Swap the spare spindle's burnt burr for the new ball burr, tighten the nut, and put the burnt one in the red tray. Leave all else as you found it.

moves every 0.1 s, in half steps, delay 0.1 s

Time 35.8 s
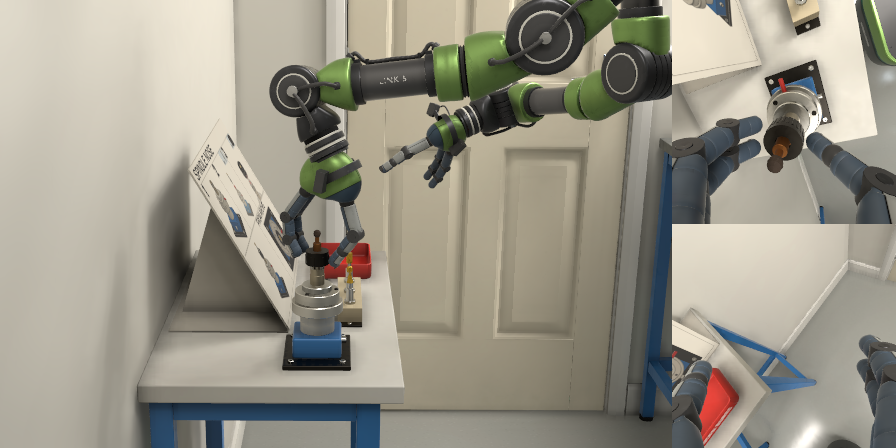C517 R541625754438574527567532566126t500425646i512574647m488574647e632564681 L496619605484598509585518450040t500529646i512473646m488472646e572539596

L501498496498644499500
L501498496500644500500
L500498497499644502500
L498498499499644502500
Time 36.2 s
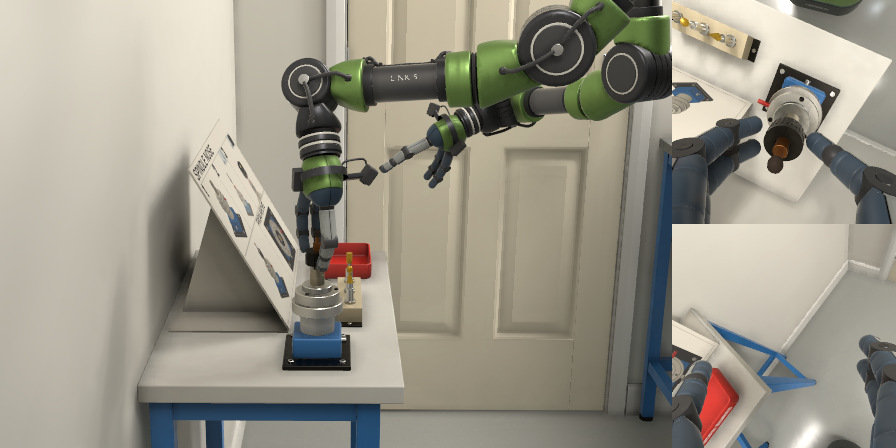C517 R541625754438574527567532566126t500425646i512574647m488574647e632564681 L496619605495598517529518406040t500529646i512473646m488472646e577543597

L500498500499644502500
L500498500499642502500
L500498500499642502500
L498498499500640503500
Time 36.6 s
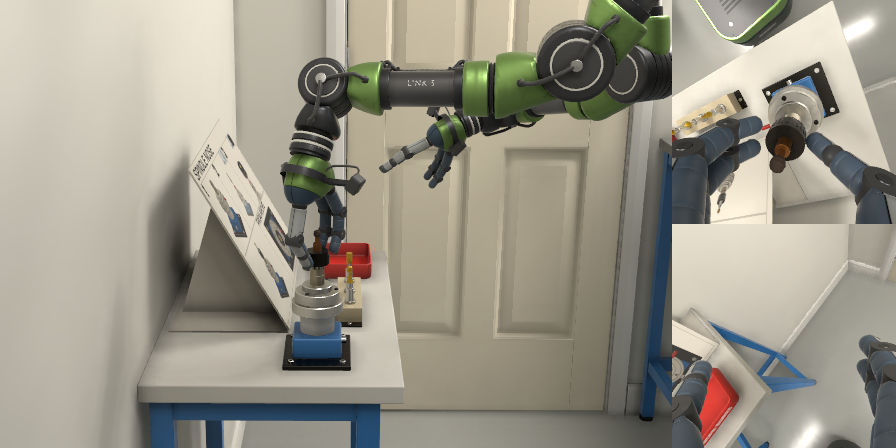C517 R541625754438574527567532566126t500425646i512574647m488574647e632564681 L496619606511598515440519422040t500529646i512473646m488472646e583548596

L500498500500626503500
L498498499500606503500
L501498498500578503500
L501498498500554503500
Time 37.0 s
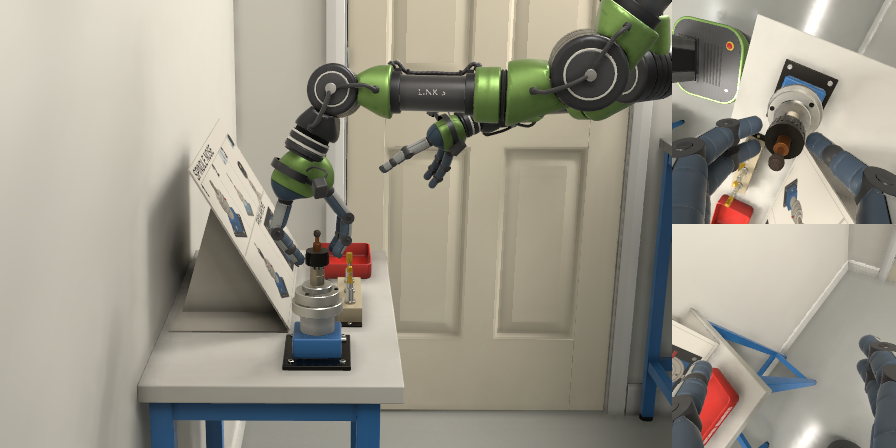C517 R541625754438574527567532566126t500425646i512574647m488574647e632564681 L496619606518598504404518480040t500529646i512473646m488472646e587551594

L503498500502530501500
hold
L503498500500504500500
hold
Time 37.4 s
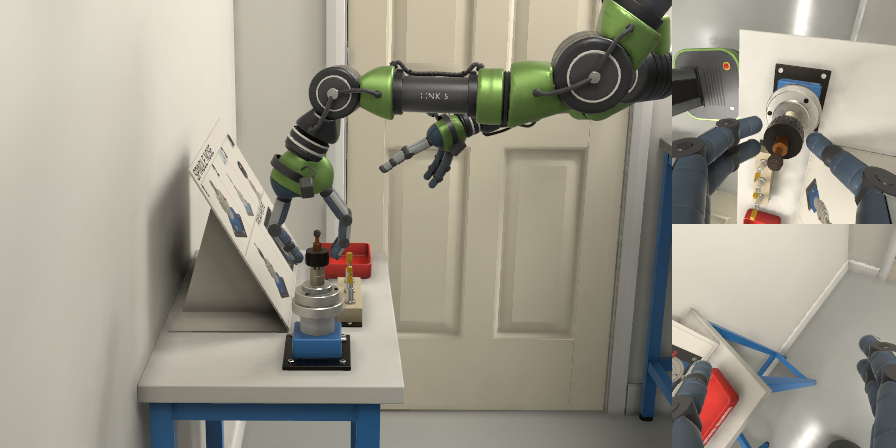C517 R541625754438574527567532566126t500425646i512574647m488574647e632564681 L495619606518598501402518498040t500529646i512473646m488472646e588552593

hold
L503500497t500495500i500503501m500503501
Li500504501m500504501
L503500497500498500500t500494500i500504500m500504500
Lt500494500i500506500m500506500
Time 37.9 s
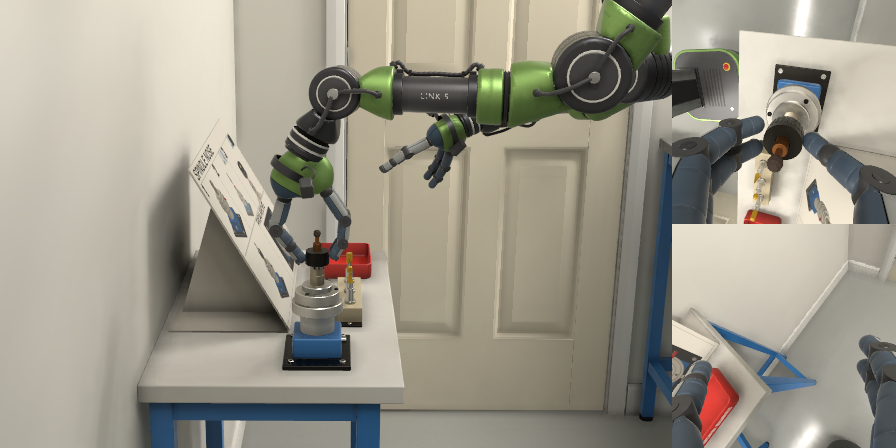C517 R541625754438574527567532566126t500425646i512574647m488574647e632564681 L495619606517598500402517498033t500525646i512475647m488475647e588552593

L501498498500496500500t500499500i500506500m500506500
L503498500500494500500i500505500m500505500
L504498498500480500500t500495498i500503499m500502499
L503498497500464500500t500486495i500507497m500507497
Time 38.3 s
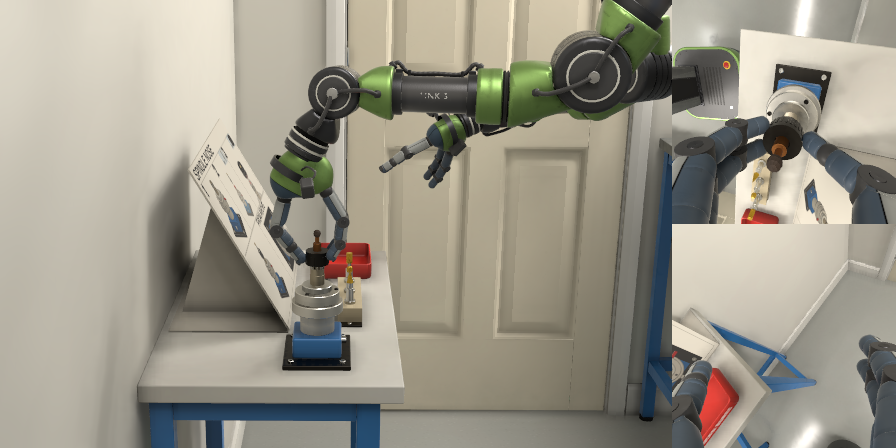C517 R541625754438574527567532566126t500425646i512574647m488574647e632564681 L495619606518598501402518495029t500525646i512479647m488479647e588552593

L503498497500438500500t500479492i500512495m500512495
L503498497500414500500t500478492i500514495m500514495
L505496497500388500500
L507494495500370500500t500480493
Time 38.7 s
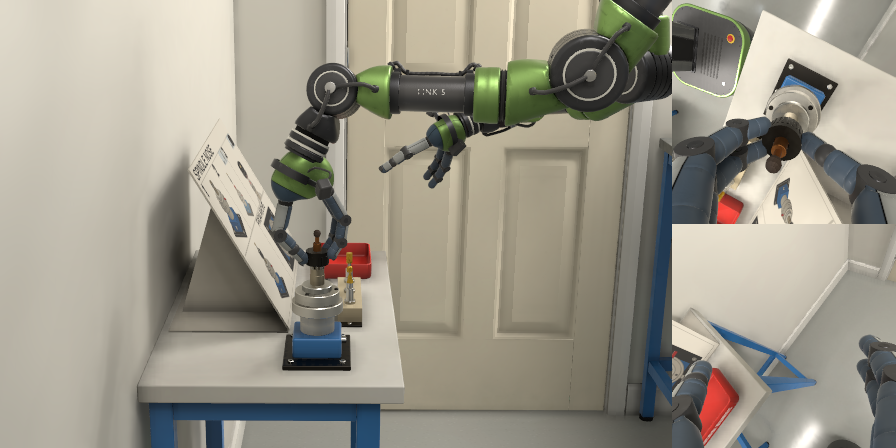C517 R540626754438574527567532566126t500425646i512574647m488574647e632564681 L495619605516598508410518459025t500522645i512480646m488480646e587551594

L508494496500360500500
L507494498498356499500
L507494498498354499500
L507494498498354499500
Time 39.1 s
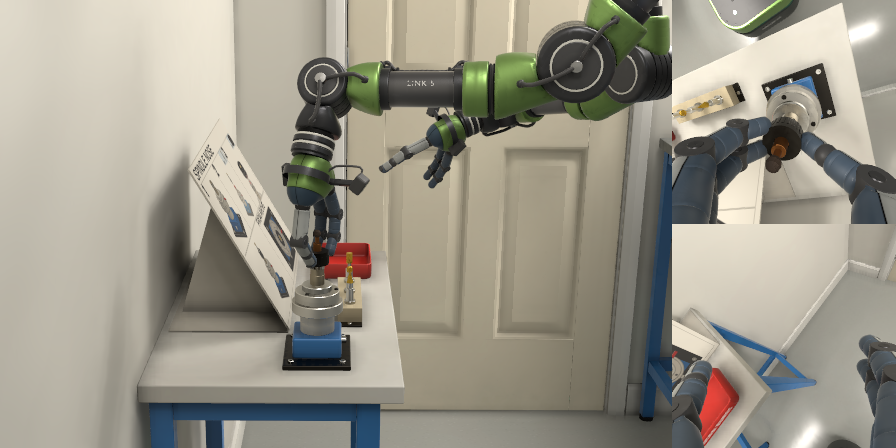C517 R540625754438574527567532566126t500425646i512574647m488574647e632564681 L496619605505598518468518407025t500522645i512480646m488480646e584548596

L507494501498354499500
L507494501498354499500
L506494502500354497500
L506494502500354497500
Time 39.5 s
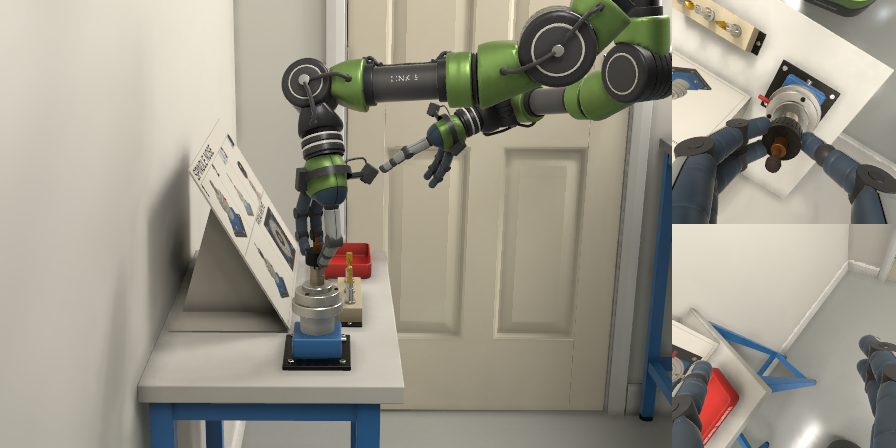C517 R541625754438574527567532566126t500425646i512574647m488574647e632564681 L496619605490598515549518415025t500521645i512480646m488480646e577543597

L505492504501356498500
L503494503501356498500
L503494503501356498500
L503494503501354498500
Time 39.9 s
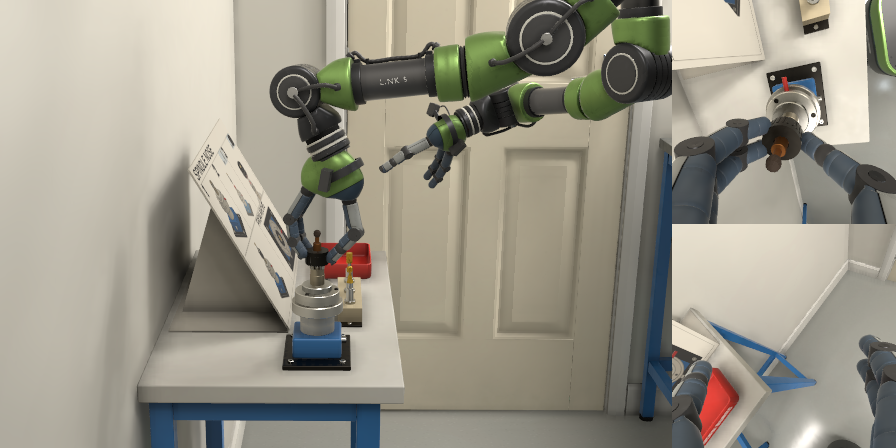C517 R541625754438574527567532566126t500425646i512574647m488574647e632564681 L496619606482598503596518480025t500521645i512480646m488480646e573540596

L500494503503354500500
L500494503502354501500
L499494502502354501500
L499494502502354501500
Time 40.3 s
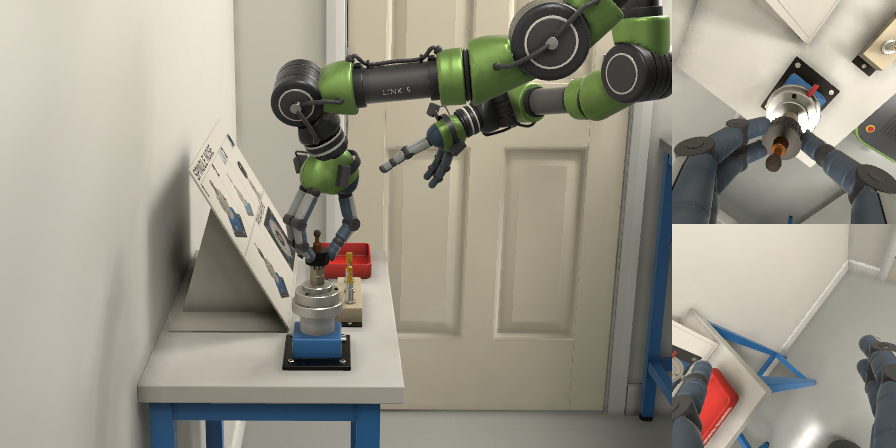C517 R541625754438574527567532566126t500425646i512574647m488574647e632564681 L496619606486598488578518559024t500521645i512480646m488480646e573541593

L498494499503354503500
L498494499503354503500
L498494499502354501500
L498494496500354503500
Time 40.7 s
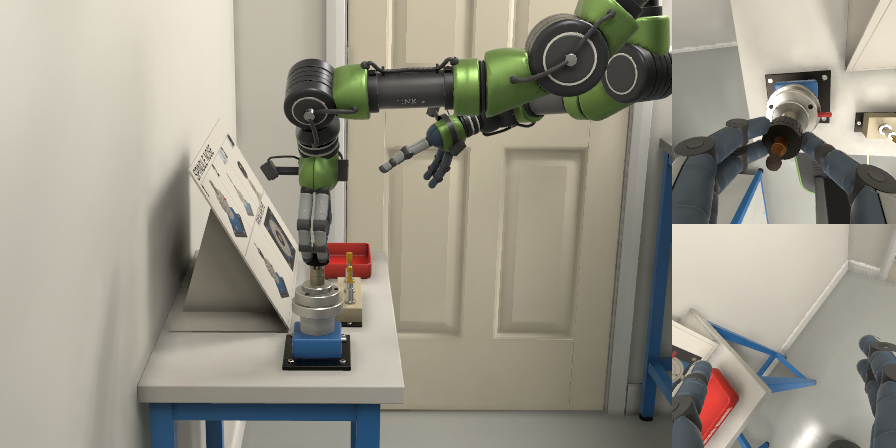C517 R540626754438574527567532566126t500425646i512574647m488574647e632564681 L496619606500598482507518598024t500521645i512480646m488480646e579546591

L498494496500354503500
L499494494500358503500
L501494496500372503500
L501494496499392504500
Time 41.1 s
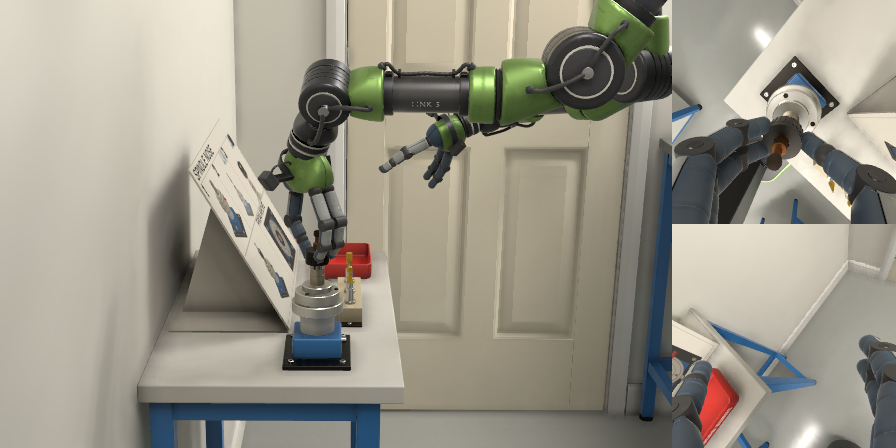C517 R540626754438574527567532566126t500425646i512574647m488574647e632564681 L495619606514598488432518571024t500521645i512480646m488480646e585550591

L501498496497420503500
L500500497497446503500
L500500497499470502500
L501498498499486502500
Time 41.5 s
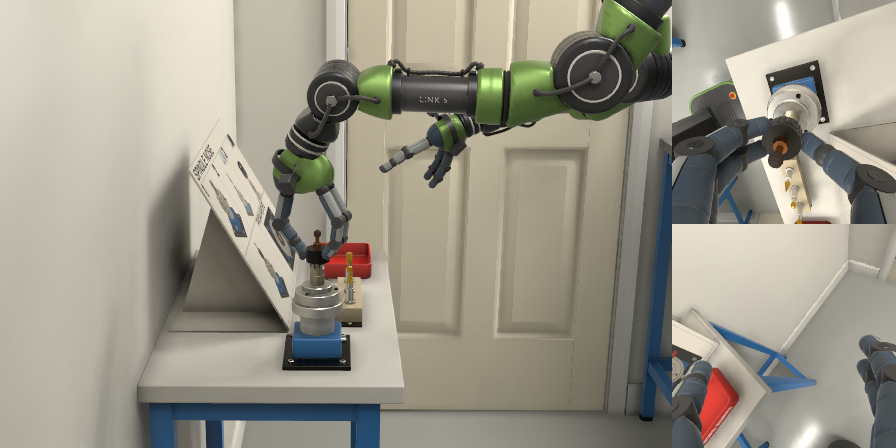C517 R541625754438574527567532566126t500425646i512574647m488574647e632564681 L495618606517598494408518535024t500521645i512480646m488480646e588551592

hold
hold
hold
Rt500504500i500496500m500496500 L501486498500502500500
Rt500512500i500488500m500488500 L500472497500504500500
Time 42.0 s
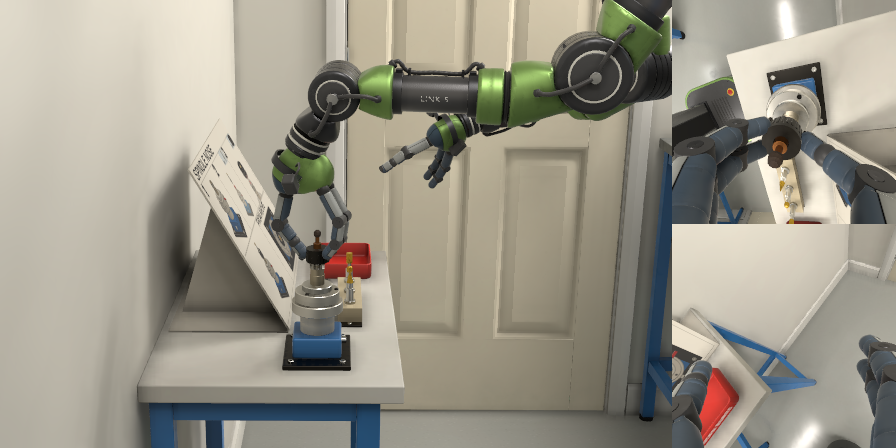C517 R541625754438574527567532566126t500425646i512574647m488574647e632564681 L495618606517598495406517529024t500521645i512480646m488480646e588552592

L500454497500510500500
R503498497t500511499i500490499m500490499 L503444497500514500500
R499494486500498500500t500511499i500490499m500490499 L503438497500516500500t500482493i500515494
R494490469500494497500t500511500i500489500m500489500 L504440498500518500500
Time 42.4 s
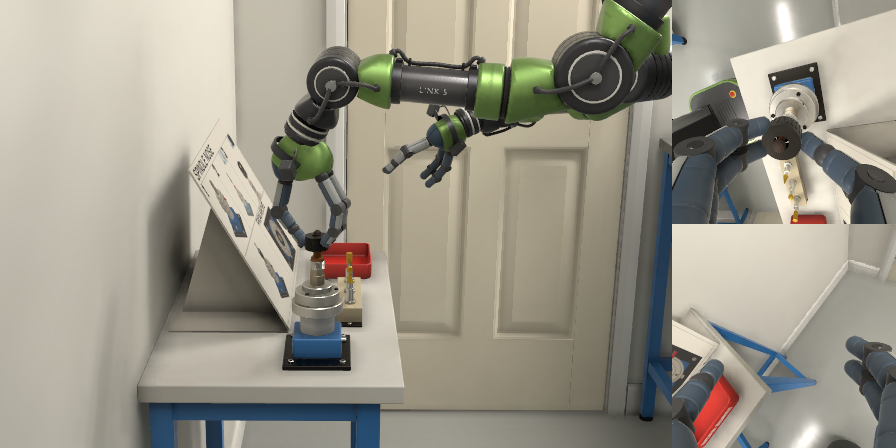C517 R541625754438574527567532566107t500437646i512561647m488561647e632564681 L495612606516598494407517534024t500521645i512480646m488480646e588552592

R488486449499490494500t500512500i500488500m500488500 L504448495500518500500
R484482429501488493500t500513500i500487500m500487500 L508456491500518500500
R479476410501484493500t500512500i500488500m500488500 L511460481500524500500
R473472392501482490500t500512500i500488500m500488500 L519460471500530500500
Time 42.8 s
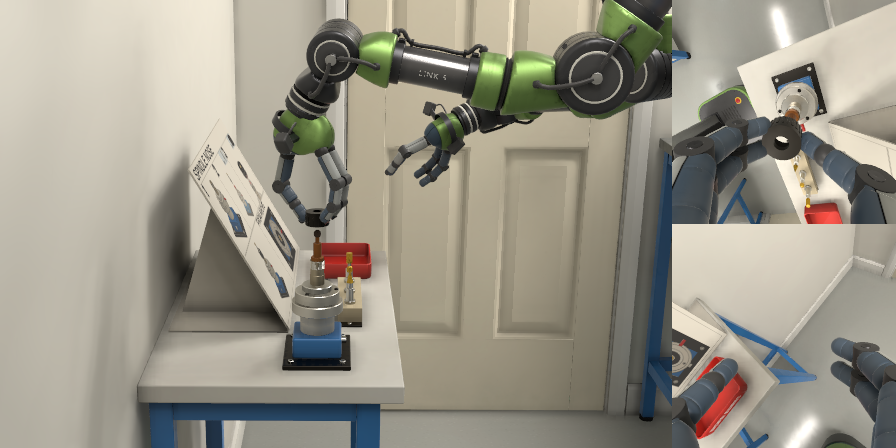C517 R539624747439576524565530569079t500452645i512548647m488548647e635563679 L495603605515599492411517543024t500521645i512480646m488480646e588552591

R471468379501478490500t500512500i500488500m500488500 L525458461500538500500
R470468373502478488500t500512500i500488500m500488500 L530460455500542500500
R470468371502476488500t500512500i500488500m500488500 L536472454500544500500
R470468371502476488500t500512500i500488500m500488500 L540492458500542500500
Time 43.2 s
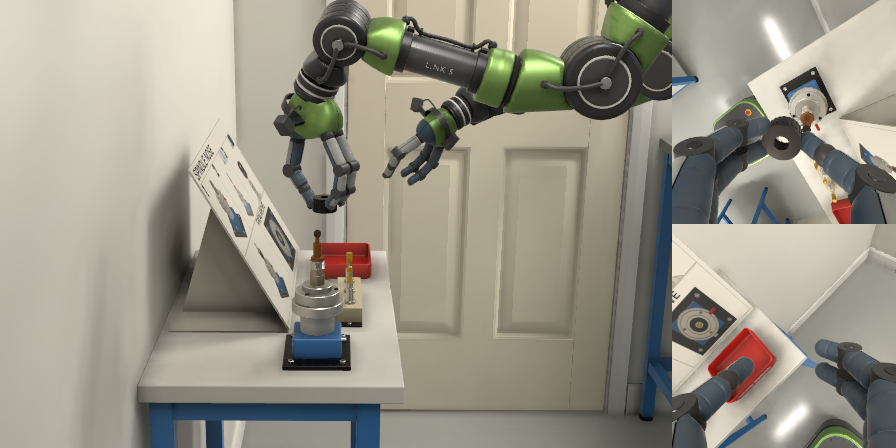C517 R534620730441579519560526576054t500464646i512535647m488535647e644562679 L498598600514599490420517557024t500521645i512480646m488480646e590553589

R467468371503476490500t500502500i500499500m500499500 L542518465500534497500
R467468371503476490500t500510497i500492498m500492498 L542536472500526497500
R467466371503476490500t500503500i500497500m500497500 L541550482500518497500
R467466371503476490500t500504500i500496500m500496500 L539558488500514500500
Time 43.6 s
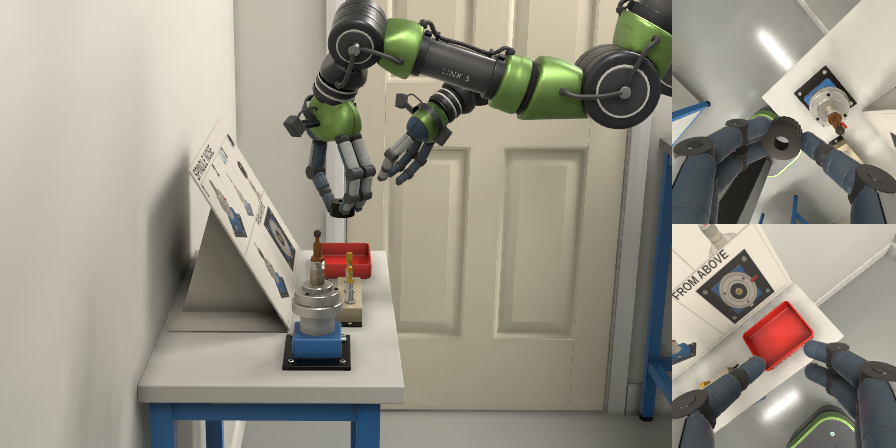C517 R528615708445583513551520584034t500474646i512526647m488526647e649562687 L504597593511598487435517574024t500521645i512480646m488480646e595556586

R467468371503474490500t500499501 L540574489500512500500
R467468371505474488500t500513495i500489497m500489497 L540590489500512500500
R467468371506474490500t500501500i500498500m500498500 L539612491500516500500
R467466371506476490500t500509497i500493498m500493498 L535626493500522500500
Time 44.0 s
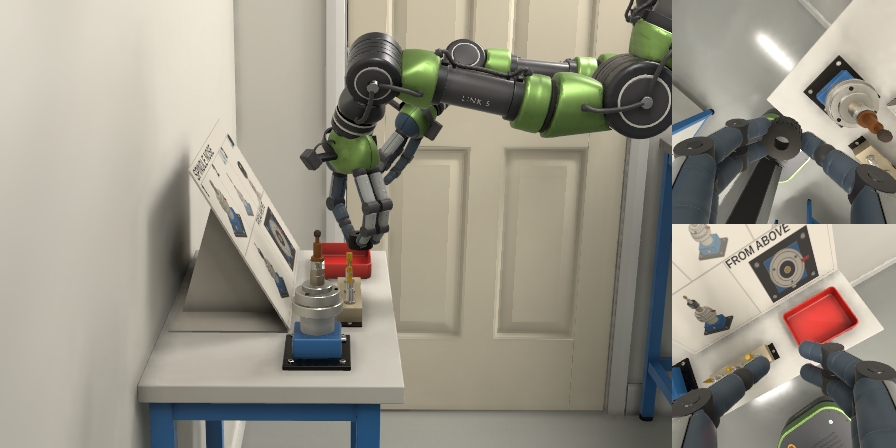C517 R522609683450586508538514591022t500481644i512520646m488520646e643563695 L511610591511598486443518580024t500521645i512480646m488480646e602559585

R468468369506476490500t500494503i500503502m500503502 L525636495500528500500
R468468369506476490500 L515638497502530501500
R469468372508476491500 L508632499500530503500
R471468376508476491500 L506618499500526503500
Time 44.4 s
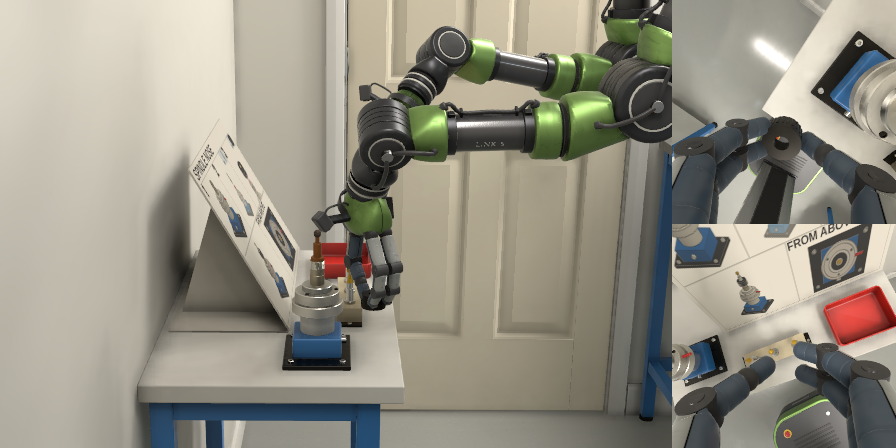C517 R516604664454588505527509596016t500484644i512517646m488517646e629565697 L516630590509598484453518587024t500521645i512480646m488480646e604560585

R475470390506478492500i500501500m500501500 L503594500500520503500
R479474407506480492500 L503570500500512500500
R483480426505486494500 L503548500
R488484446503488497500 L504532501500502500500
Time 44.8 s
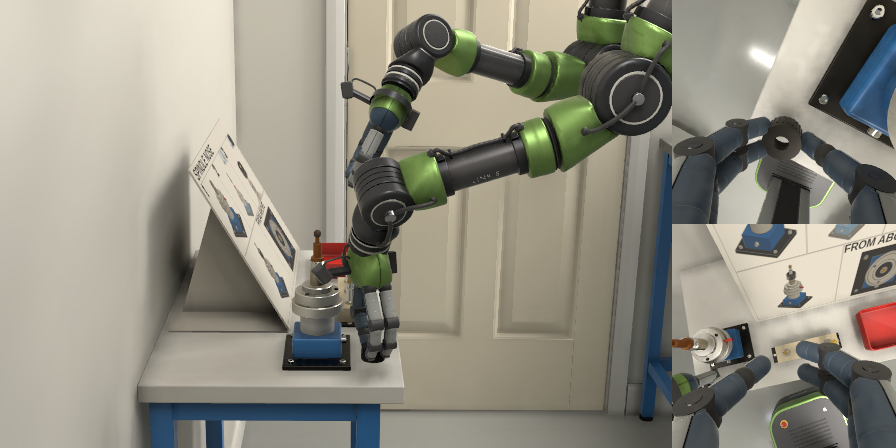C517 R510599642458591504514502599023t500480646i512519647m488519647e614565691 L516651589506598483467518593024t500521645i512480646m488480646e597557585

R494490466 L504518501
R499494486500496500500
hold
hold
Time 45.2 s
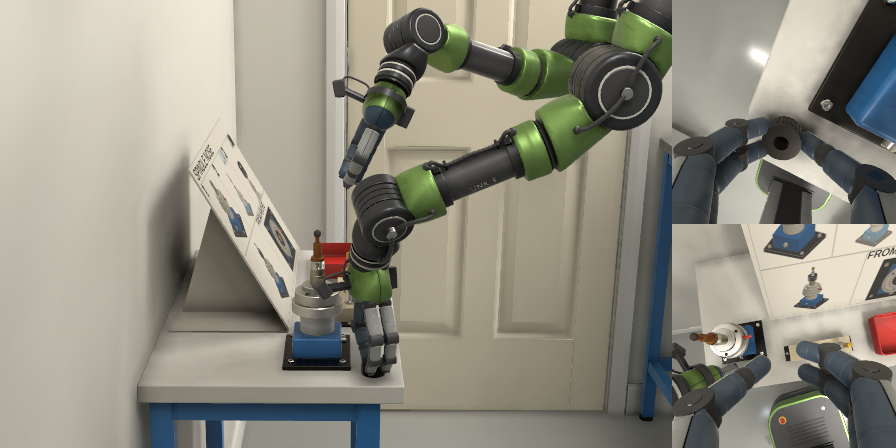C517 R508597635459591503509500600023t500480646i512519647m488519647e609564688 L516655589506598483468518593024t500521645i512480646m488480646e594555584

hold
hold
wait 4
R496500489501500496500 Lt500491497i500508498m500507498
R491502474499500492500 L502500501t500501500i500501500m500501500
